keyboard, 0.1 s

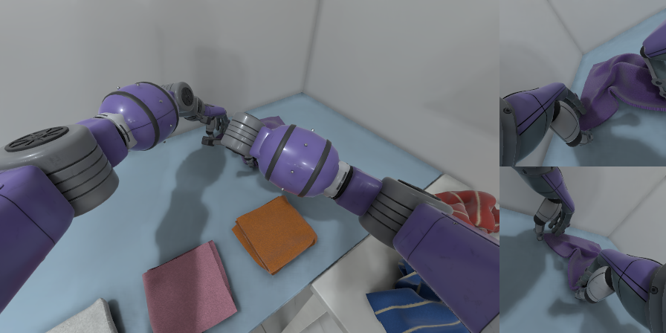R 7 431 443, 3 100 9, 26 -9 96, 0, tips 15 36 125, 22 51 126, 5 51 127, -12 47 122. L -100 426 556, 5 99 9, -50 10 -86, 36, tips 15 -21 124, 21 -72 125, 4 -72 125, -12 -73 121. Base. Head -6 46. Camera 1273, 0 72 70, 100 0 0

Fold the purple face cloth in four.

L> f2
